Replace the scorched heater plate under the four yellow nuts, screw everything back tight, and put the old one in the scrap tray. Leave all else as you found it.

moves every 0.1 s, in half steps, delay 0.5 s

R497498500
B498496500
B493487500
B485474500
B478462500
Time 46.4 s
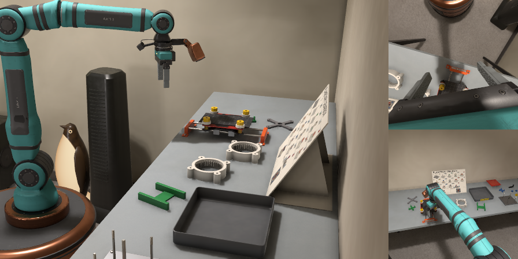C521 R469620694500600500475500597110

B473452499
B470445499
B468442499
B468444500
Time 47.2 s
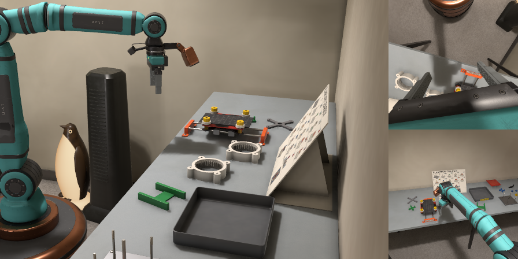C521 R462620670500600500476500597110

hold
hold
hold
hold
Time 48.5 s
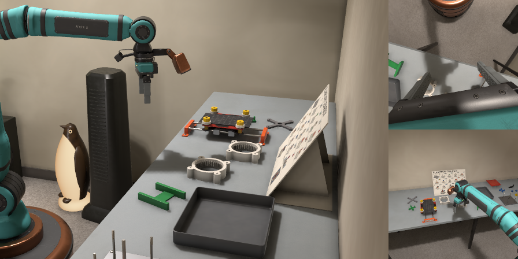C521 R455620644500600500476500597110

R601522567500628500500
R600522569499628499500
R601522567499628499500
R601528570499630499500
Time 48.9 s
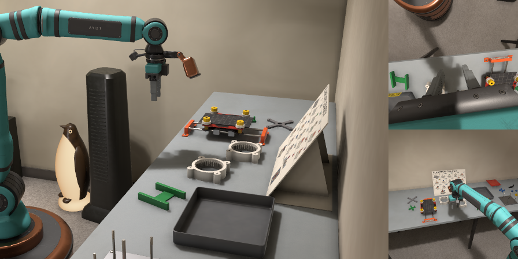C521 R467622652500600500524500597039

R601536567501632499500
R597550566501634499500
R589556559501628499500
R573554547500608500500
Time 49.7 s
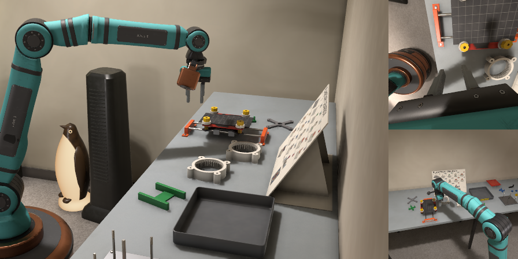C521 R502633675500600500598500480040

hold
hold
hold
hold
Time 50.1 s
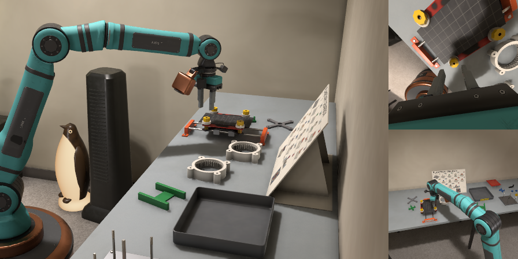C521 R511640681500600499579500439040

hold
hold
R496496499
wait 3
R499506499
R500516500
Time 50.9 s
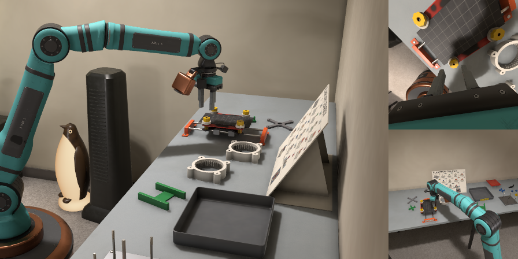C521 R511640681500600500579500438040

R500532500
R500544500
R500548500
R501544499500502500500
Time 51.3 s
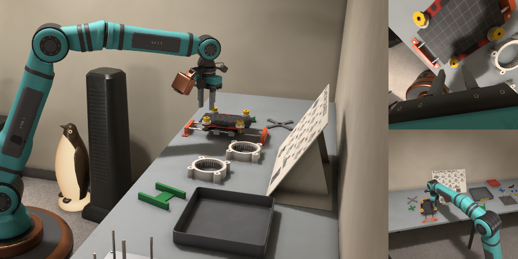C521 R511640681500600500579500438040

R500532500
R499520499
R499508499500500500500
hold
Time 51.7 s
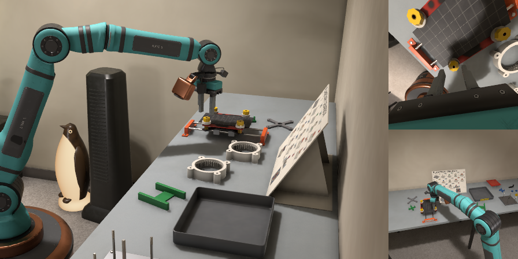C521 R511646681500600500579500438040

hold
R497498500500500500471
hold
hold
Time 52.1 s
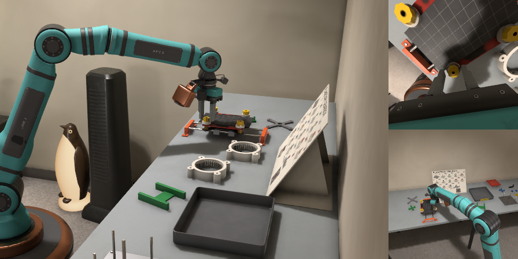C521 R511652681500600500578500438040

hold
hold
hold
R497496500500454500500
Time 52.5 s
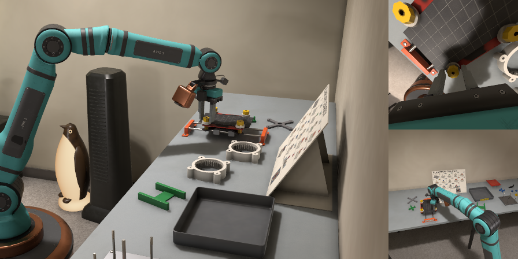C521 R511652680500600500578500438027

R497496500500408500500
R497496500500368500500
R497496500500358500500
R497496500500358500500
R497496500500358500500
R497496500500360500500
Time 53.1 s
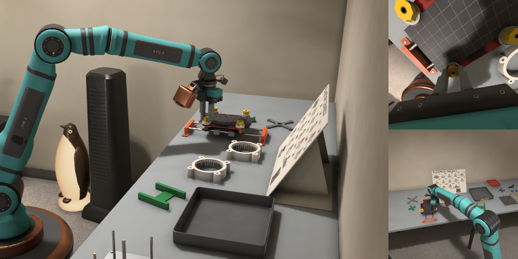C521 R511652680500600500585500447024

R497496500500360500500
R497496500500360500500
R497496500500358500500
R497496500500358500500
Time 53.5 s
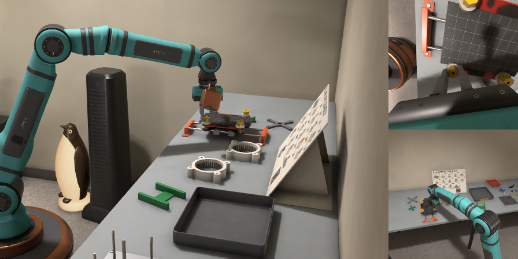C521 R511652680500600500597500526024

R497496500500358500500
R497496500500360500500
R497496500500360500500
R497496500500360500500
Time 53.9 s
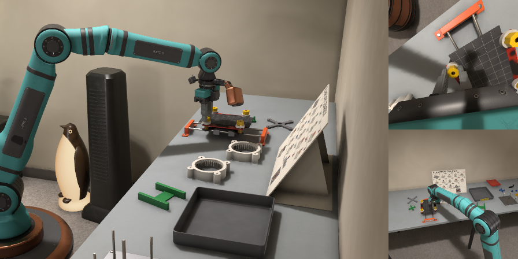C521 R511652680500600500546500589024

R497496500500358500500
R497496500500358500500
R497496500500360500500
R497496500500360500500
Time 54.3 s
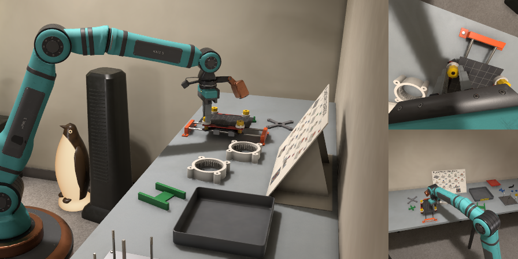C521 R511652680500600500465500594024

R497496500500360500500
R497496500500358500500
R497496500500360500500
R497496500500360500500
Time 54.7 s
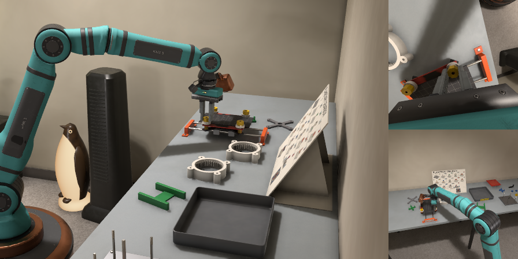C521 R511652681500600500407500537024

R497496500500360500500
R497496500500360500500
R497496500500388500500
R497496500500424500500
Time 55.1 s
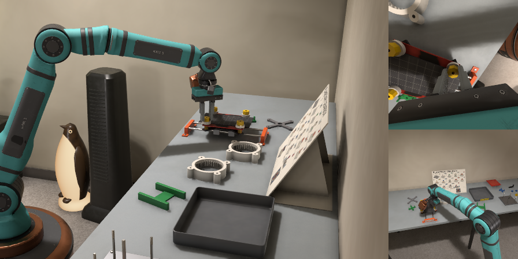C521 R511652680500600500410500456024

R499496501500462500500
R499496501500484500510
hold
R499496499500502500500
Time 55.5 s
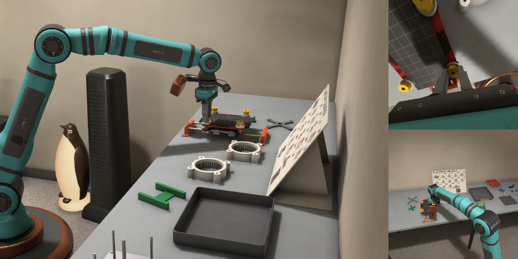C521 R511652680500600500471500404024

R499498499500536500500
R499498499500580500500
R499498499500618500500
R499498499500632500500
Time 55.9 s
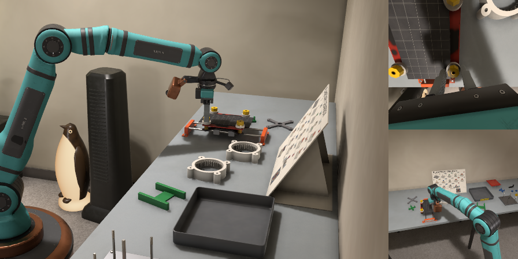C521 R511652681500600500496500400034

R499498499501636499500
R497496500501636499500
R497496500501636499500
R497496500500636500500
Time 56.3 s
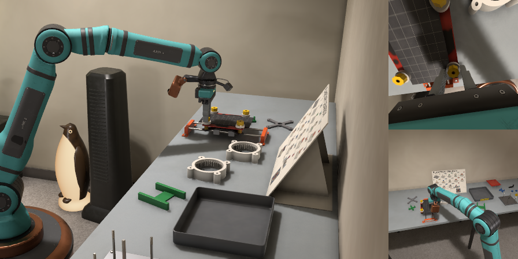C521 R511652681500600500470500405034

R500498500500636500500
R500498500500636500500
R499498499499636499500
R497496500499636499500
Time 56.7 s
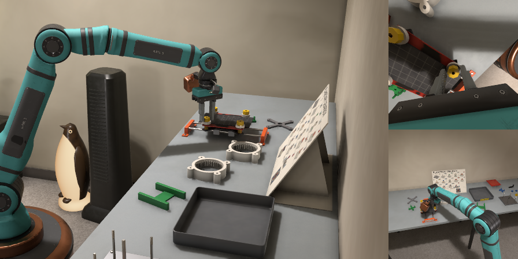C521 R511652680500600500411500455034

R497496500499636499500
R497498500501636499500
R499498499501636499500
R499498499500636500500
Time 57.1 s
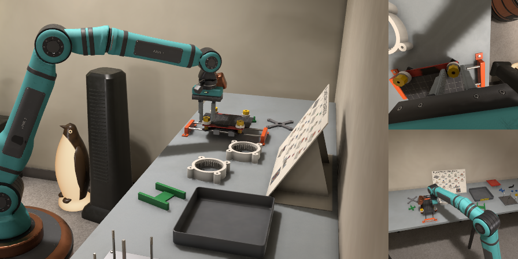C521 R511652681500600500406500533034

R497496500499636499500
R497498500499636499500
R497498500499636499500
R497498500500636500500
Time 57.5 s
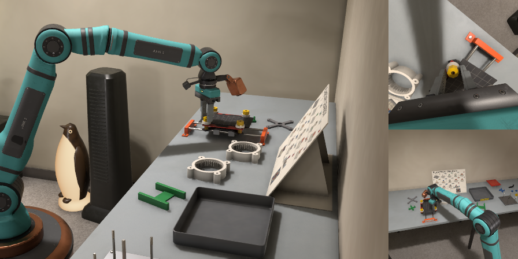C521 R511652681500600500459500591034

R500498500500636500500
R500496500500636500500
R499496499500636500500
R497498500500636500500
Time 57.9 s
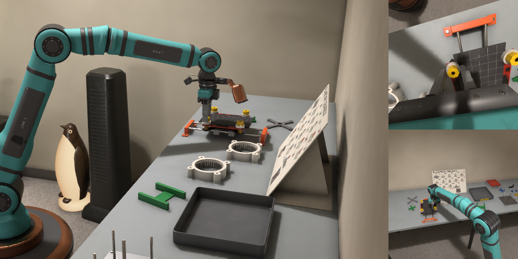C521 R511652680500600500537500593034

R497498500501636501500
R499498501501636501500
R499498499501636501500
R499498499499612501500
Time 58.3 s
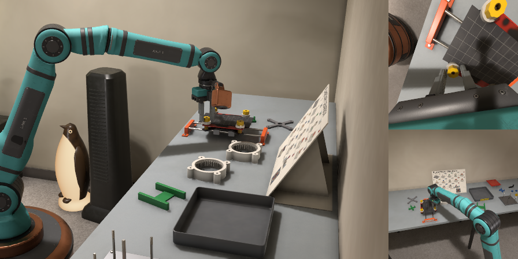C521 R511652680500600500593500537034

R497496500499570501500
R499496501500528500486
hold
hold
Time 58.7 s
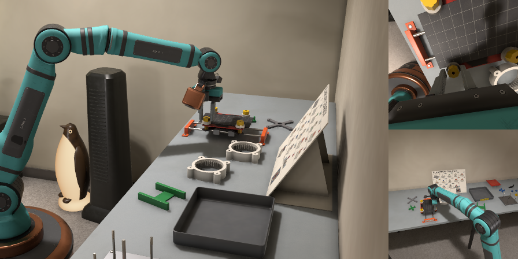C521 R511652681500600500591500459034

hold
R497498500500500500500
R497498500500500500494
hold
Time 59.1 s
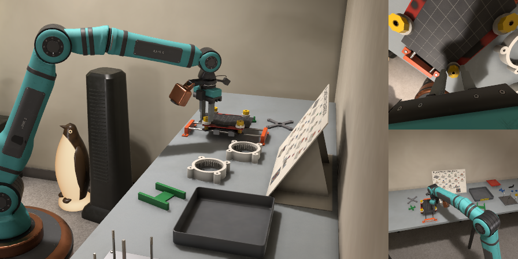C521 R511652681500600500567500426025

hold
R497498500500454500500
R497498500500408500500
R497498500500370500500
R497498500500360500500
R499498499500360500500
R499498499500360500500
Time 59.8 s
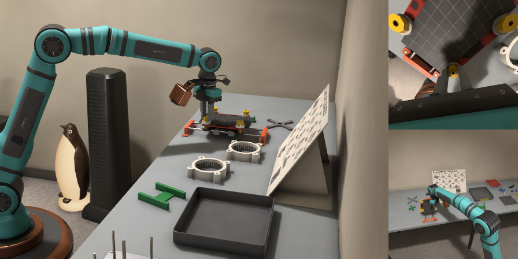C521 R511652681500600500568500426024

R499496499500360500500
R499496499500358500500
R499496499500358500500
R499496499500360500500
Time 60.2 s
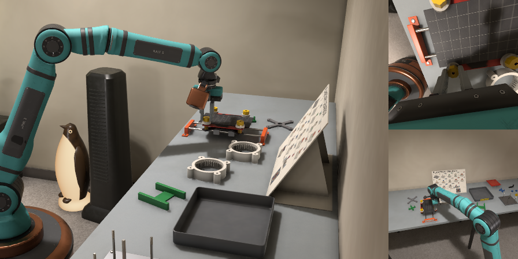C521 R511652681500600500599500490024

R499496499500360500500
R500496500499360499500
R500496500499358499500
R500496500499360499500
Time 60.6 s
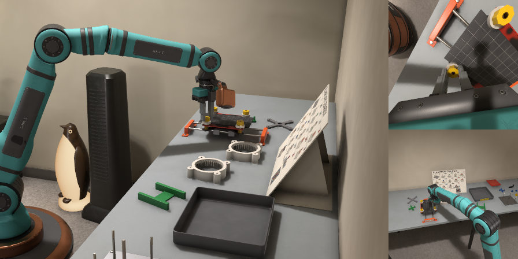C521 R511652681500600500575500567024

R500496500499360499500
R500496500500360500500
R500496500500358500500
R500496500500358500500
